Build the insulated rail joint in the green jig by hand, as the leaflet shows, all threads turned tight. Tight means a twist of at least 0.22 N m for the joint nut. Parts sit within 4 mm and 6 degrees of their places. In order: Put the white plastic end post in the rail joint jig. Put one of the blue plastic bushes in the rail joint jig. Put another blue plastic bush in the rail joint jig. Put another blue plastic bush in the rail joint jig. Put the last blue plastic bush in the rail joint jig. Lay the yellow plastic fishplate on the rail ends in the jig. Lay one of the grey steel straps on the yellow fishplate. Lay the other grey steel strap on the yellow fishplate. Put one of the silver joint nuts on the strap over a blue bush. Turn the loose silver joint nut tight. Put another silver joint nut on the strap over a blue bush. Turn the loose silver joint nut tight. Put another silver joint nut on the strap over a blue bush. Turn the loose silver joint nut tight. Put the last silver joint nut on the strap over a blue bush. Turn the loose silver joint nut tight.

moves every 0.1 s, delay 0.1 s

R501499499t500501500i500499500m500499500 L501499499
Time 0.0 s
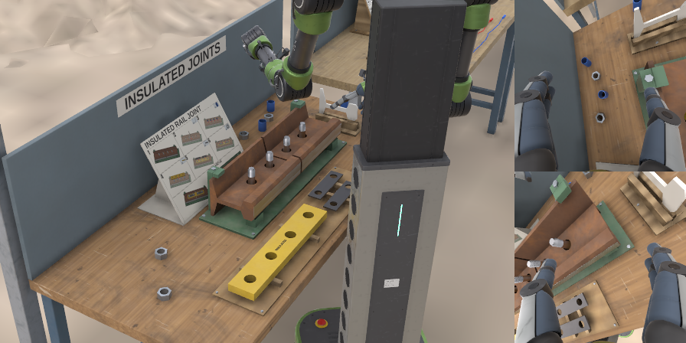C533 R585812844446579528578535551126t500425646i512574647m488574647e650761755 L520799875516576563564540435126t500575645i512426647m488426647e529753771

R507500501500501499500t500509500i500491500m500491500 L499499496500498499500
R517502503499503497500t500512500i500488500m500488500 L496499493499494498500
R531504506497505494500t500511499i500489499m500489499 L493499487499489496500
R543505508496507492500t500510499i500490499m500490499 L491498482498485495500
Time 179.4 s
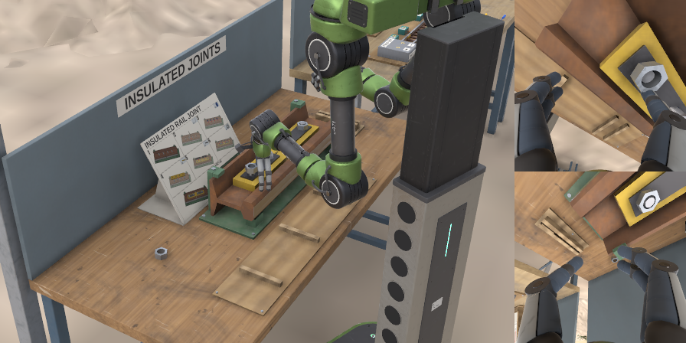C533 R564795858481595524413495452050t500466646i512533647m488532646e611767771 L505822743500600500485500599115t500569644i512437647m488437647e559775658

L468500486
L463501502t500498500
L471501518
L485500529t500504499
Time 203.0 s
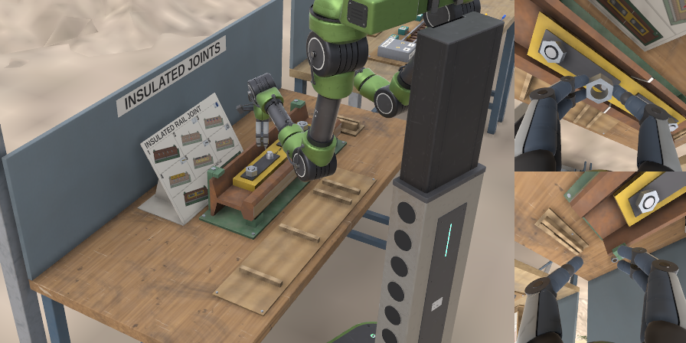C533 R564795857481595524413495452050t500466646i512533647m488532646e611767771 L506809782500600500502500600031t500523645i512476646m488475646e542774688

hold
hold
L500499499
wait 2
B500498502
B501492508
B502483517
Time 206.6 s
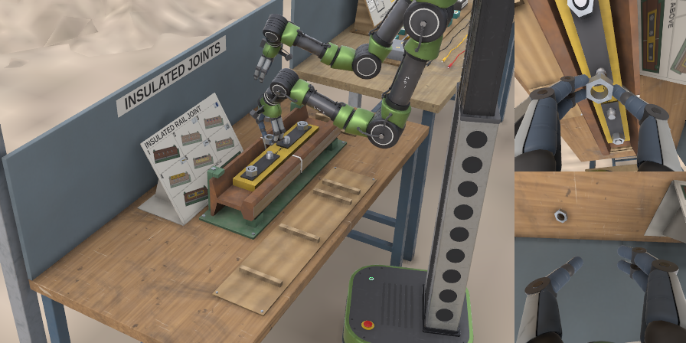C533 R507795879470595506465495406050t500466646i512533647m488532646e599767844 L512809785500600500436501577031t500523645i512476646m488475646e600774737

L501514503t500490497m500511497
L501518501
L501516500
L501509500
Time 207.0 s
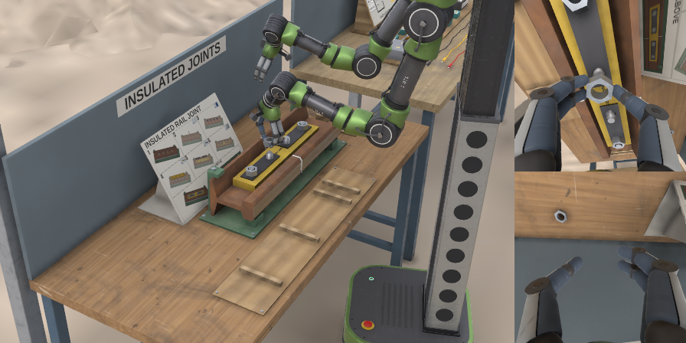C533 R506795879470595506466495406050t500466646i512533647m488532646e599767845 L512813786501600499437502578031t500523645i512476646m488476646e599774738

L501503500500500500500
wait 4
L501499499
hold
hold
L502504498
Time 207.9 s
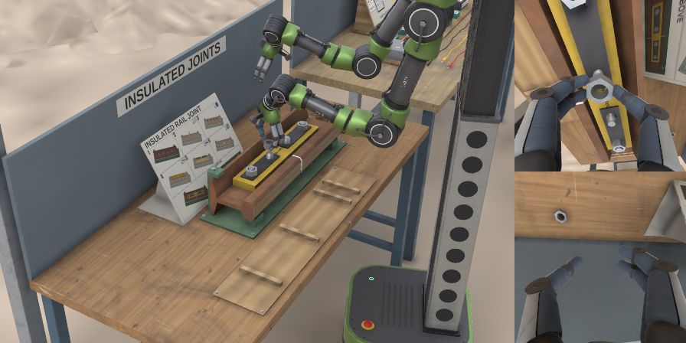C533 R507795879470595506466495406050t500466646i512533647m488532646e599767844 L512815786502600499437502578031t500524645i512476646m488476646e600774738

L502508497
L502511497
L501511498
L501509499
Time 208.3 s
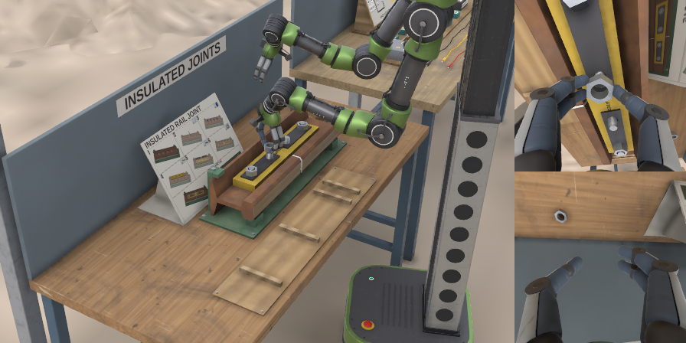C533 R507795879470595506466495406050t500466646i512533647m488532646e599767844 L512818785502600499437502578031t500524645i512476646m488476646e600774737

L501508499
L501507500
L501506500500501500500
L501503500500508500500
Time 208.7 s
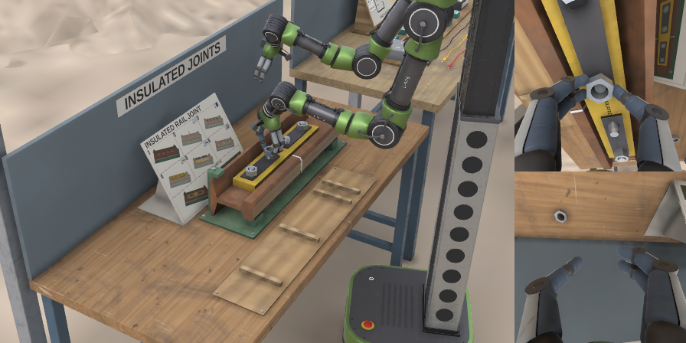C533 R507795879470595506466495406050t500466646i512533647m488532646e599767844 L512821785502600499437502578030t500524645i512476646m488476646e601774737

L501501500500515500500
L502500500500520500500
L502500500500521500500
L501500500500515500500
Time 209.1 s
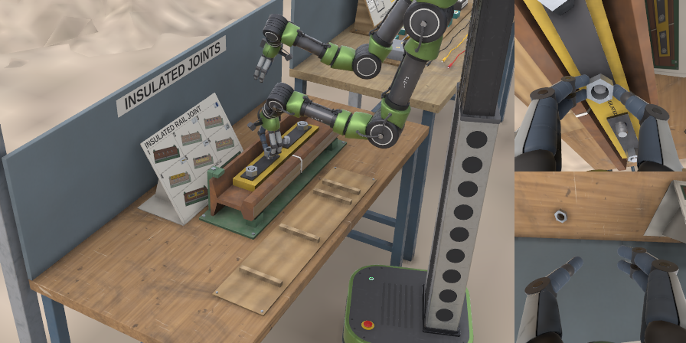C533 R507795879470595506466495406050t500466646i512533647m488532646e599767844 L512822785501600498452502588030t500524645i512477646m488476646e599774737

hold
hold
hold
Lt500492498i500508498m500507498
L502500499t500497499i500503499m500502499
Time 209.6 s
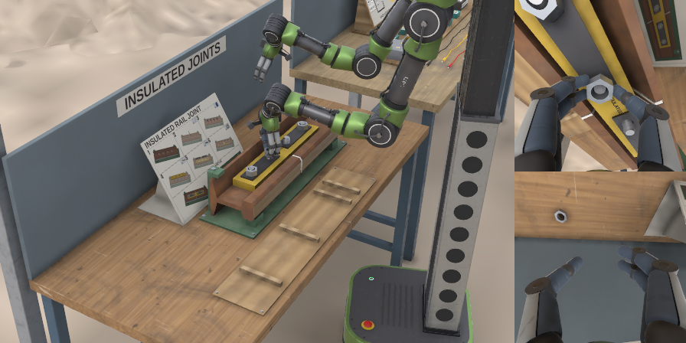C533 R507795879470595506466495406050t500466646i512533647m488532646e599767844 L512822785501600498461502592031t500525645i512476646m488476646e598773737

Lt500501500i500499500m500499500
Lt500502500i500498500m500498500
Lt500503500i500496500m500497500
Lt500504500i500496500m500495500
Lt500508500i500492500m500492500
hold
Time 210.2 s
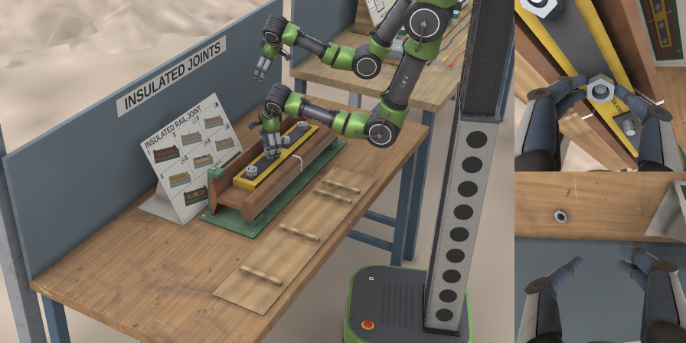C533 R507795879470595506466495406050t500466646i512533647m488532646e599767844 L512822785501600498461502592040t500529645i512472646m488472646e598773737

L500499500
hold
Lt500504501i500495501m500495501
L501497498500499500500t500505501i500494501m500494501
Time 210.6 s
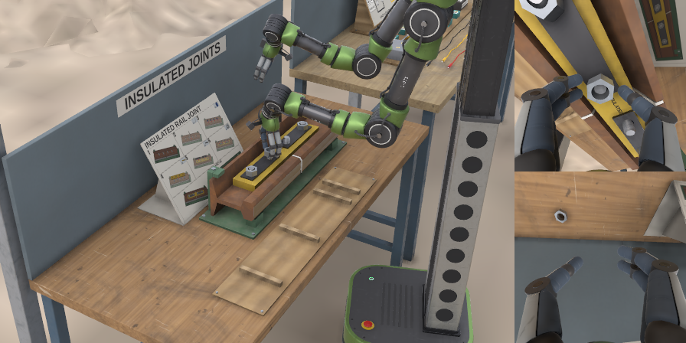C533 R507795879470595506466495406050t500466646i512533647m488532646e599767844 L512822785501600498461502592051t500535645i512467646m488467646e598773737

L502496497500498500500i500496500m500496500
L503493494501495500500t500510500i500490500m500490500
L504492491501493500500t500504500i500496500m500496500
L505493489501491501500t500510500i500490500m500490500
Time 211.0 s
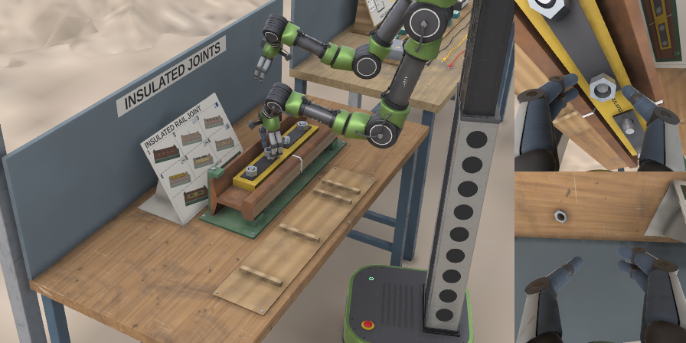C533 R507795879470595506466495406050t500466646i512533647m488532646e599767844 L512821784501600499457502590067t500543646i512458647m488458647e599774737

L505496488500490501500t500504500i500496500m500496500
L505499487500489501500t500511500i500489500m500489500
L505501487500489500500t500516500i500483500m500483500
L505504488500490500500
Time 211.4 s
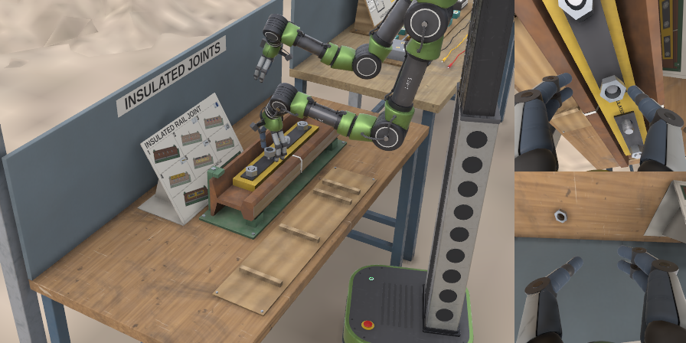C533 R507795879470595506466495406050t500466646i512533647m488532646e599767844 L514820780501600499446501584085t500552646i512449647m488449647e603774735

L504504490500491501500t500509499i500491499
L504506492500494501500
L506505496500496500500
L521503503500498500500
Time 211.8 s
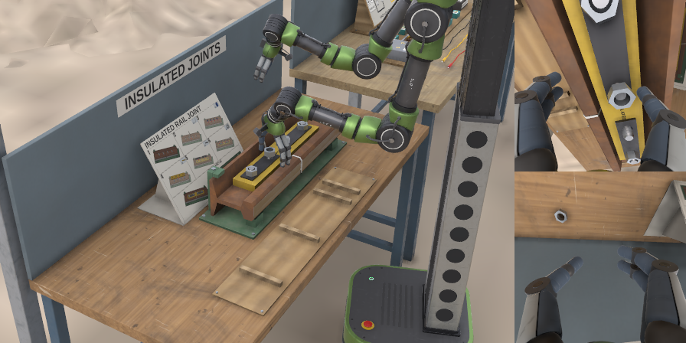C533 R507795879470595506466495406050t500466646i512533647m488532646e599767844 L515821776500600500438500578109t500564645i512437647m488437647e606775733

L536501507
L541501498
L534500483t500495502
L517501471t500492503
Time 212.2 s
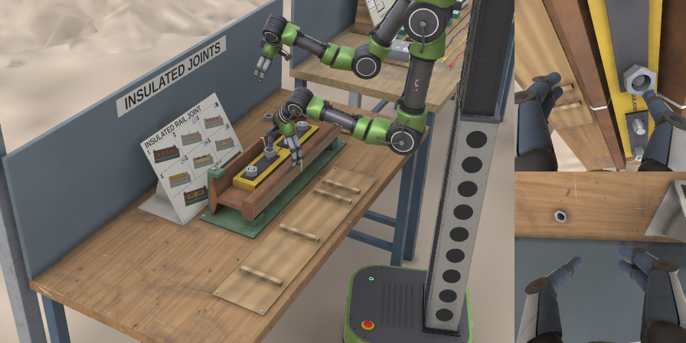C533 R506795879470595506465495406050t500466646i512533647m488532646e599767845 L525822777500600500437500578116t500570643i512437647m488437647e614776731

L498501466t500491503
L479501472t500493502
L468501483t500498500
L468500502t500501499
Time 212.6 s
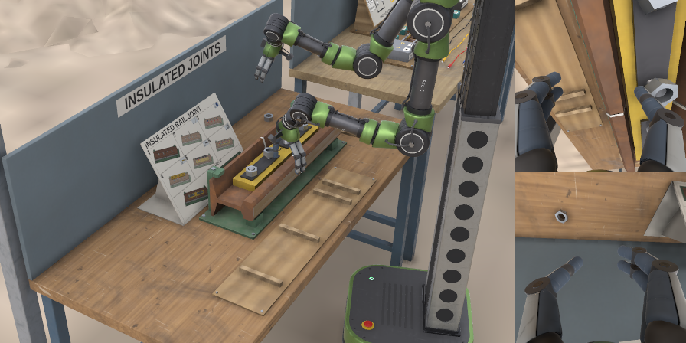C533 R507795879469595506466495406050t500466646i512533647m488532646e599767845 L525822767500600500437500578105t500559647i512437647m488437647e619776729

L475500518t500503499
L490499529t500505499
L506499532t500507499
L522499526t500507498
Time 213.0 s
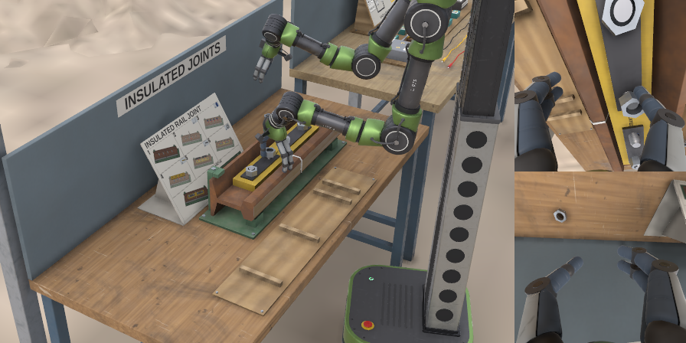C533 R506795879470595506466495406050t500466646i512533647m488532646e599767844 L516823772500600499436501577107t500561646i512437647m488437647e609776732

L533499516
L535500498
L529500482t500495501
L514501470t500493502
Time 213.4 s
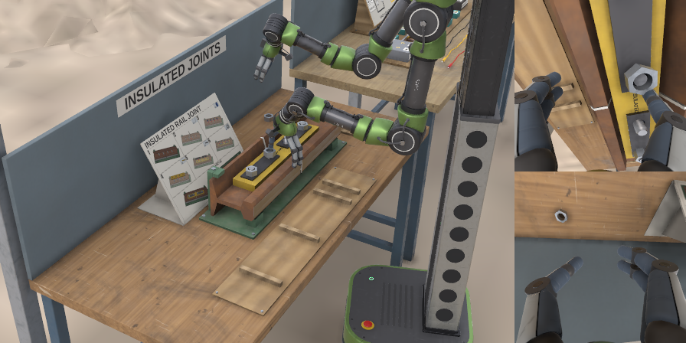C533 R507795880469595506465495406050t500466646i512533647m488532646e599767845 L526823777500600499437500577116t500571643i512437647m488437647e615776731

L498501466t500492503
L480501472t500493502
L468500483
L467500502
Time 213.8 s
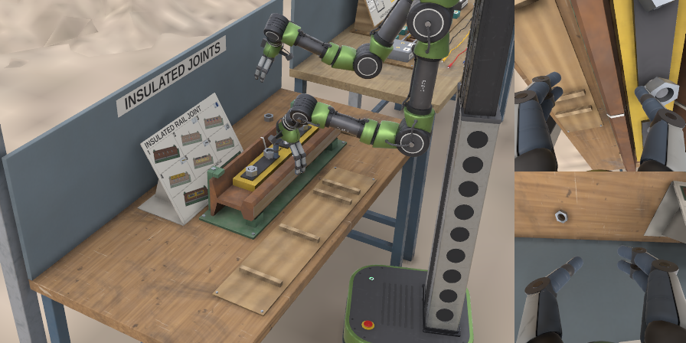C533 R507795879469595506466495406050t500466646i512533647m488532646e599767845 L525823767500600500438500578105t500560646i512437647m488437647e619776729

L474500517t500503500
L490499529t500506499
L506499532t500506499
L522499527t500506499
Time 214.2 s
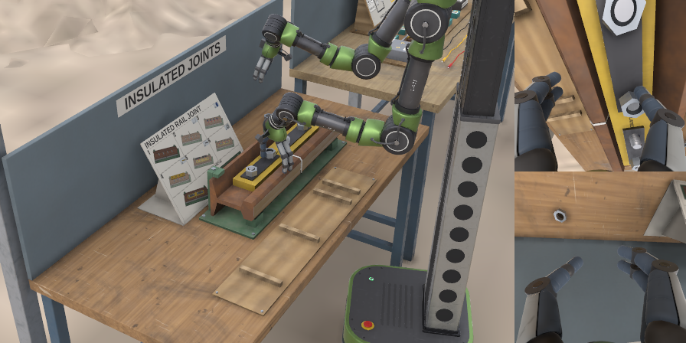C533 R506795879470595506466495406050t500466646i512533647m488532646e599767844 L516824772500600499436501577107t500562646i512437647m488437647e610776732

L533499516t500502499
L535500498
L529500482t500495501
L514501470t500493502
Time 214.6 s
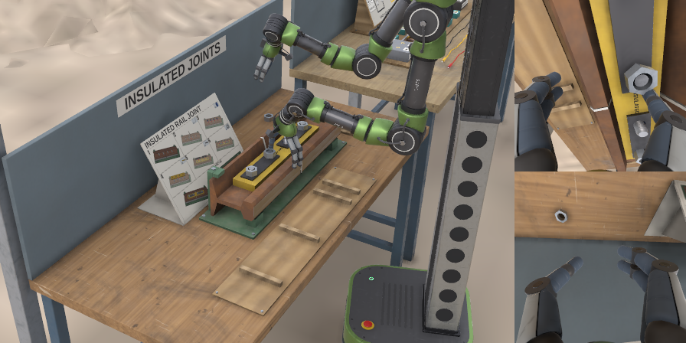C533 R507795880469595506465495406050t500466646i512533647m488532646e599767845 L526823777500600499437500577116t500571644i512437647m488437647e615776731

L497501466t500492502
L480501472t500493502
L468500483
L468500502
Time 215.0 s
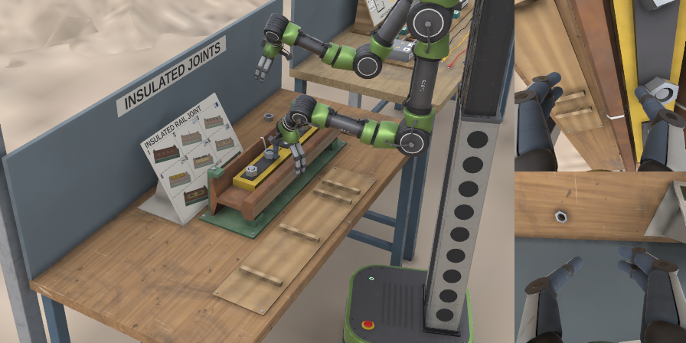C533 R507795879469595506466495406050t500466646i512533647m488532646e599767845 L525824767500600500438500578105t500560646i512437647m488437647e619776729

L473500515t500503499
L485499517t500506499
L495499511t500507499
Lt500506499
